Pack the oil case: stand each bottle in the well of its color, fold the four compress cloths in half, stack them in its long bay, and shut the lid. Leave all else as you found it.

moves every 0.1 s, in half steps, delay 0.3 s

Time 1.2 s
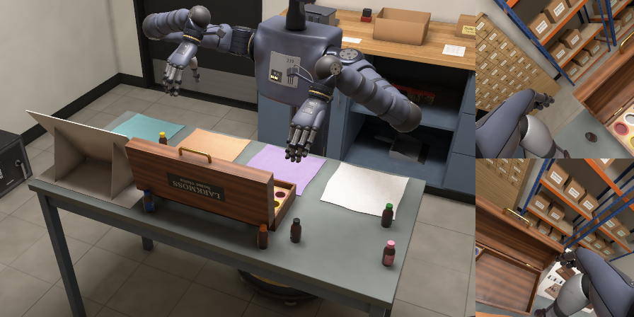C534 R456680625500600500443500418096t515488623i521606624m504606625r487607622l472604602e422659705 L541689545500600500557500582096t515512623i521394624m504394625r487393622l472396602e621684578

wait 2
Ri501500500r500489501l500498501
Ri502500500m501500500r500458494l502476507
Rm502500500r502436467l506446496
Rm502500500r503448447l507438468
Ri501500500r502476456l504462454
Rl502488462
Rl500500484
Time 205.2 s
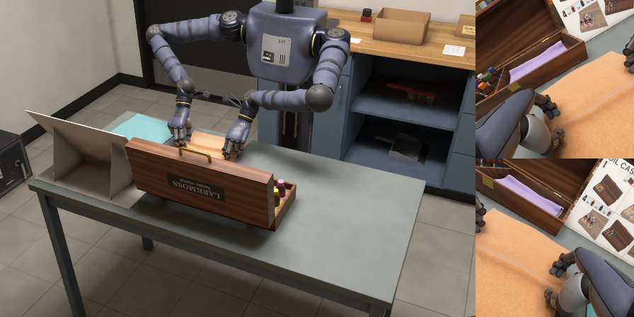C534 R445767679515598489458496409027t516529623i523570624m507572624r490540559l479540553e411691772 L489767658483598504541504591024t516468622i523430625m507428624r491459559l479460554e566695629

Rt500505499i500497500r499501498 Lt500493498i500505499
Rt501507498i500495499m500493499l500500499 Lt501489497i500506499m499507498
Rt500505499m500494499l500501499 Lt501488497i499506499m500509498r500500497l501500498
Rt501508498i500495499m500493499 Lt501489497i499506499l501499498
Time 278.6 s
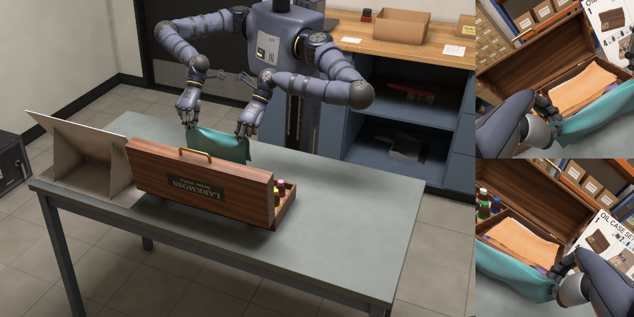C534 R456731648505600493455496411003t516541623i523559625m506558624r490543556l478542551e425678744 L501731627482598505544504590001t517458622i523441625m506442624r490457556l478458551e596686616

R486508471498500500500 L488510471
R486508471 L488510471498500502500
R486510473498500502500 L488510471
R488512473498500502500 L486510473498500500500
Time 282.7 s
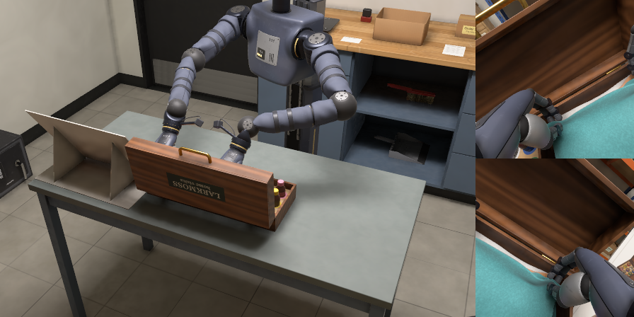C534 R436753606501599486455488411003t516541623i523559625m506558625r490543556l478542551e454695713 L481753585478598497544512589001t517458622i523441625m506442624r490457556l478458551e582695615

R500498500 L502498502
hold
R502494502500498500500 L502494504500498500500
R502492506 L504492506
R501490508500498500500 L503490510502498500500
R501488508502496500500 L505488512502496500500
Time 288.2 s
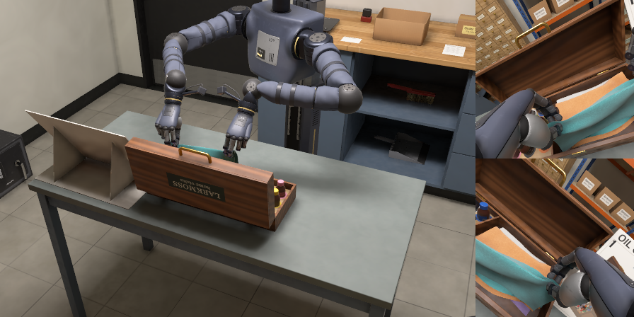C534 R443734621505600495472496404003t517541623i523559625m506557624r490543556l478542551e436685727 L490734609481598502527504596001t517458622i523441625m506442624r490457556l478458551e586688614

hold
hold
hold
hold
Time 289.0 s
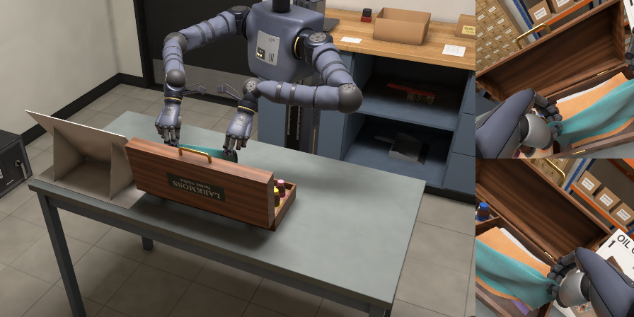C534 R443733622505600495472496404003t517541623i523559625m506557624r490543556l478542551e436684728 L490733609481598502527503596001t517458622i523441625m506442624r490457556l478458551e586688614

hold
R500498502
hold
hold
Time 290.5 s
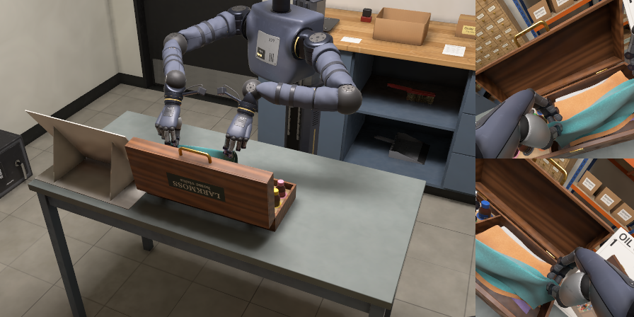C534 R443735622505600495472496404003t517541623i523559625m506557624r490543556l478542551e436685728 L490735610481598502527503596001t517458622i523441625m506442624r490457556l478458551e585689614

R497510492 L497508492
R497508492 L497508490
R497506492498500500500 L497506490498502500500
R497504492 L497506490
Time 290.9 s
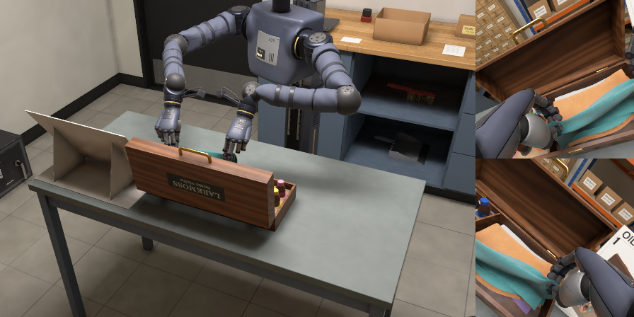C534 R442737622505600495473496404003t517541623i523559625m506557624r490543556l478542551e436687728 L490737609481598502527503596001t517458622i523441625m506442624r490457556l478458551e585690614

R495506490498502500500 L495506488
R495508490 L495508488498502502500
R495510490498502502500 L495510486
R497510490496502502500 L495510486498502500500
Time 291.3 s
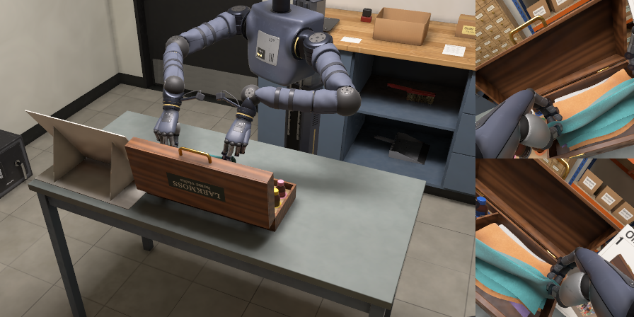C534 R441739620506600494473496404003t517541623i523559625m506557624r490543556l478542551e438688726 L489739607481598501527504596001t517458622i523441625m506442624r490457556l478458551e585690614

R495510490 L493510485496502500500
R495510490498502500500 L493510485
R495512488498502502500 L493512485498502502500
R495514486498502502500 L493514485498502502500
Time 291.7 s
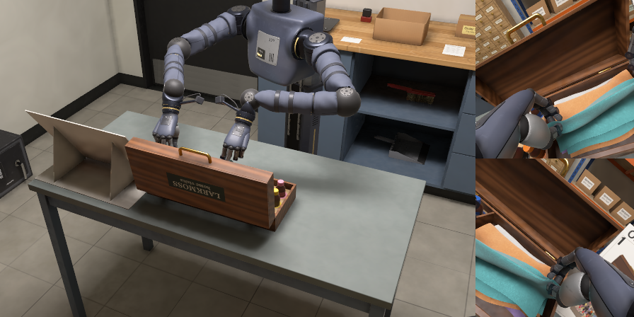C534 R440741617505600492471494404003t517541623i523559625m506557624r490543556l478542551e439689724 L488741604481598500529505596001t517458622i523441625m506442624r490457556l478458551e585691614

R493514485496502502500 L493514483
R493512487 L493512483496502500500
R495514488498502500500 L493512485
R495514488498502500500 L495514486498502502500
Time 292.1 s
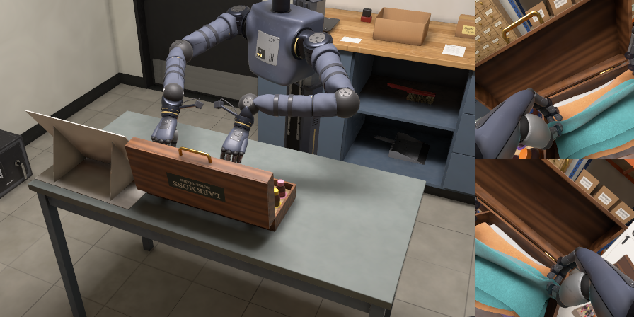C534 R439744614504599491470493405003t517541623i523559625m506557624r490543556l478542551e442690722 L486744600480598499530507595001t517458622i523441625m506442624r490457556l478458551e584692615

R495514488498502502500 L495514484
R495514486498502502500 L495514484e494500500
R493514487 L493514485498502500500e492500499
R495514490498502500500 L495514486e496502500
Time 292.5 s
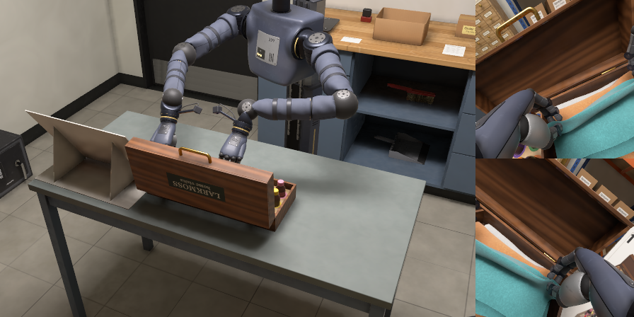C534 R438747611504599489468491406003t517541623i523559625m506557624r490543556l478542551e445692720 L485746597480598497531509595001t517458622i523441625m506442624r490457556l478458551e583694615

R495512492 L495512488498502502500e498502500
R497510492498502502500 L495510490
R497508492 L497508492
R496508494 L499508492498500500500
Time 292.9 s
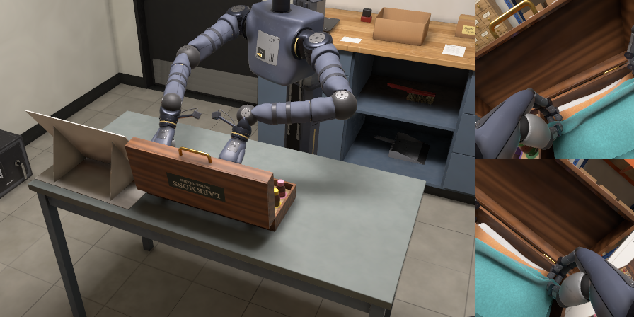C534 R437750609503599488467490406003t517541623i523559625m506558624r490543556l478542551e449694717 L484750593480598496532510594001t517458622i523441625m506442624r490457556l478458551e582694615

R498506496498502500500 L498506494498502500500
R498504496 L498506496
R498504498 L498504496
hold
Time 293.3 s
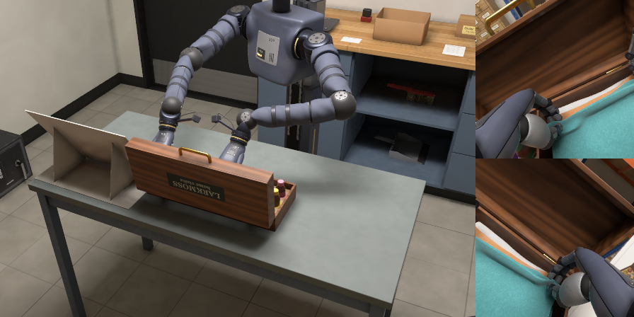C534 R436752607502599487467489406003t516541623i523559625m506558625r490543556l478542551e452695715 L483752591479598495533511594001t517458622i523441625m506442624r490457556l478458551e582694615

hold
R500500500 L500500500
hold
hold
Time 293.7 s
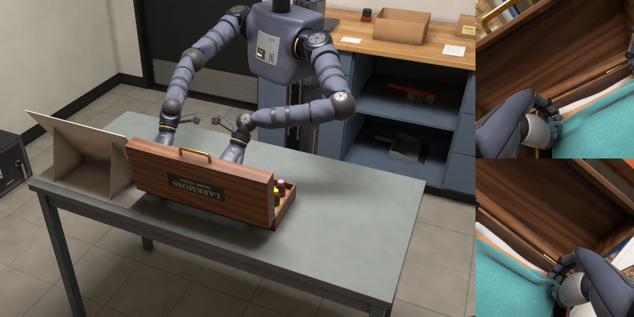C534 R436753606502599486466488407003t516541623i523559625m506558625r490543556l478542551e453696714 L482753590479598495533512594001t517458622i523441625m506442624r490457556l478458551e581695615

Rt500513495i499492497m500494497r500499501 Lt500490496i499508497m499506497l500500501
Rt500503499i500497499m500499499r500498504l500500502 Lt499499499i500503499m500501499r500500503
Rt499492501i500503500m500505500r500498507l501497505 Lt498509502i500497500m500496501r500504506l501502505
Rt498488502i500505500m500506501r500498508l501497507 Lt498513502i500495500m500494501r500504507l501503507
Rt498488502i500505500m501506501r500499503 Lt498513503i500494501m500494501r500502506
Ri500503500r500500502l500500504 Lt499507501i501497500m500497500r500500504l500501504
Rt500498500m500501500r500500502l500500502
hold
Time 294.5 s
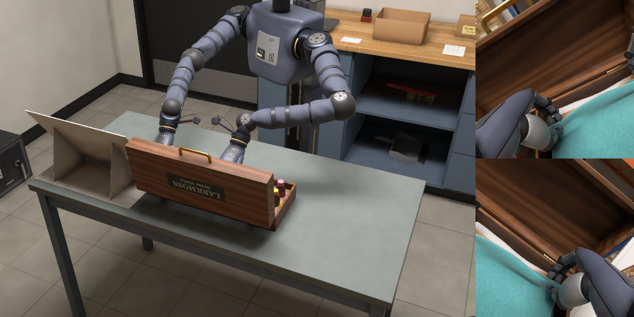C534 R436753606502599486466488407012t516535624i524562625m506562625r490541562l479539556e453696714 L482753590479598495533512594011t516464623i523439625m506438625r490460562l479460555e581695615

Rt500496500i500505501m500504500r500500502 Lt500505500i500495500m500495500
Ri500505500
Rt500496500m500504500 Lt500504500
hold
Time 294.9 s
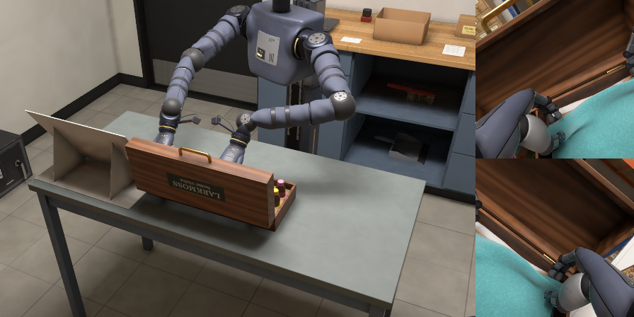C534 R436753606502599486466488407021t515529625i524565625m506565625r490540565l479539559e453696714 L482753590479598495533512594021t515471624i524436625m506435625r490460565l478461559e581695615

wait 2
R500498500 L500498500
R500494500 L500494502
R500486500 L500486502
R500480502 L500480502
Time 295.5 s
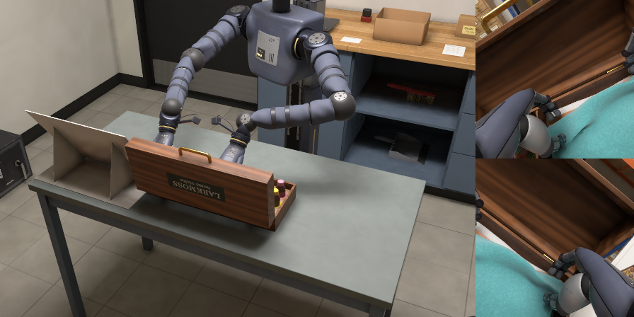C534 R436753606502599486466488407030t515524625i524570625m506569625r490541566l479539560e453696714 L482753590479598495533512594030t515475624i524431625m506430625r490460566l478461559e581695615

R502472504 L502472502
R500464504 L502466502
R499458510 L500458502
R501456518 L498450500
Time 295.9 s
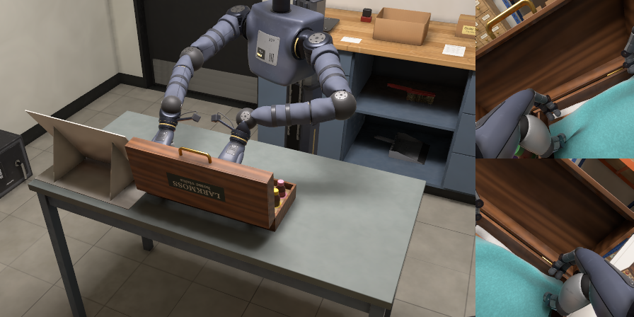C534 R436750606503599486466488407030t515524625i524570625m506569625r490541566l479539560e452694714 L482749590479598495533512594030t515476624i524431625m506430625r490460566l478461559e582694615

R494458532502502498500 L498442498500502498500
R491464547502504496500 L494434498
R488470557502506496500 L492430495502502498500
R488478561502504496500 L490428493502504498500e492466495
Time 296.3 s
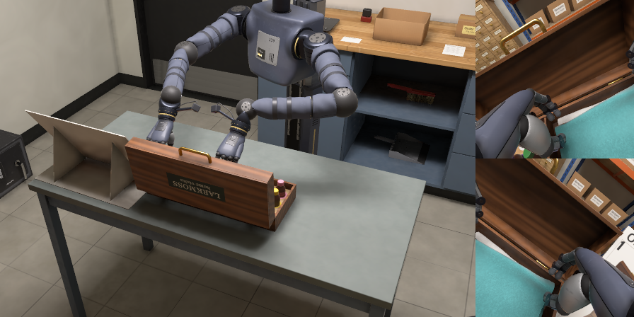C534 R436741609502599486466488407030t515524625i524570625m506569625r490541566l479539560e447690718 L482740590479598495534512593030t515476624i524431625m506430625r490460566l478461559e582691614

R487482563502504496500 L491424489502504496500t500505500i500495500m500495500
R489484565502506496500 L491424487502504496500
R487484563502506496500 L487426487502504498500
R487486563504504496500 L485428483504504496500
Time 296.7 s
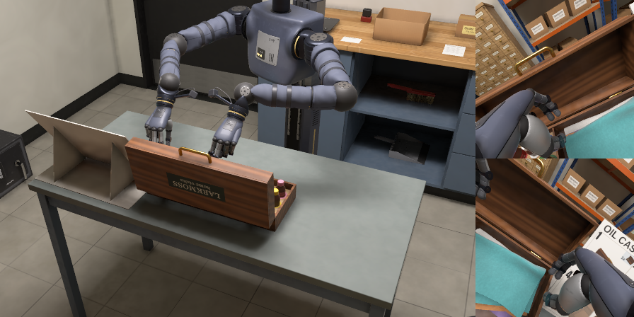C534 R433735621504599487462490408030t515524625i524570625m506569625r490541566l479539560e435686729 L481725589480598497536510593030t515476624i524431625m506430625r490460566l478461559e581686613

R487488565504504496500e470496558 L484430477504504496500
R487488565502506496500e472498560 L482432471502504496500
R487490565502506496500e476500556 L478438464502502496500
R487490565502506496500e478496561 L475444458504502496500
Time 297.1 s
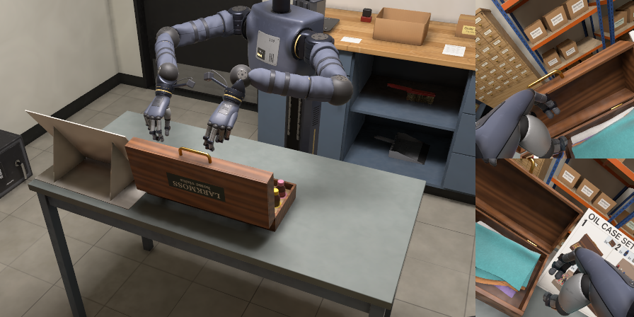C534 R431731635506599489458492410030t515524625i524570625m506569625r490541566l479539560e427684741 L478709586483599500539506592040t515480624i524426625m506426625r490460566l478461559e577680613

R487494565502506498500 L475454454
R487494565502506498500 L475466452502502498500
R487494563502506496500 L475476452502502498500
R488494561500506496500 L477486456
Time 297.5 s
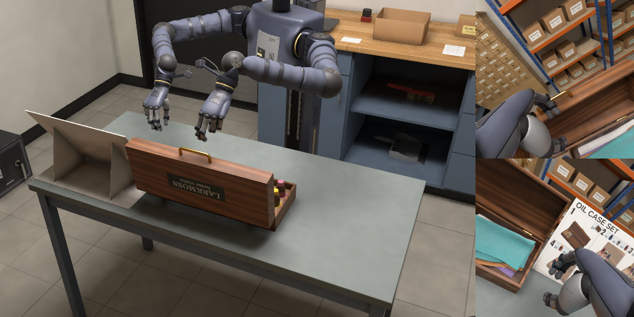C534 R428729650507599489453494412030t515524625i524570625m506569625r490541566l479539560e421683754 L473696578486599504541503591040t515480624i524426625m506426625r490460566l478461559e568674613

R490496557500506498500 L481496461500500500500
R490496551502504498500 L484500465500500500500
R491496543502504498500 L488502471
R493496538 L490502477500500500500
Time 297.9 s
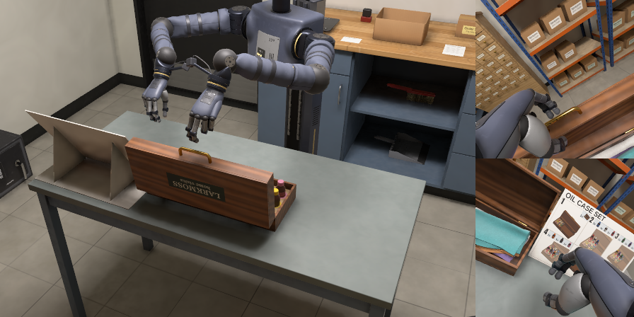C534 R425728663509599489449495414030t515524625i524570625m506569625r490541566l479539560e418682768 L468691568487599506542500591040t515480624i524426625m506426625r490460566l478461559e558670614

R494496532500502498500 L491502483
R496496526500502498500 L493502489
R497498518 L499500492
R497498512502502500500 L500500496
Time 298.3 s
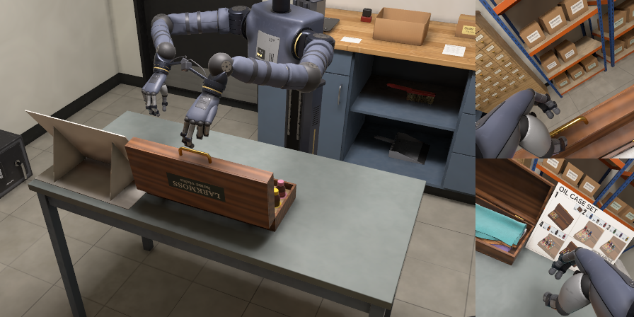C534 R424727672509599489447496415030t515524625i524570625m506569625r490541566l479539560e417682777 L466692562487599507543499590040t515480624i524426625m506426625r490460566l478461559e552670616

hold
R500500502
hold
hold
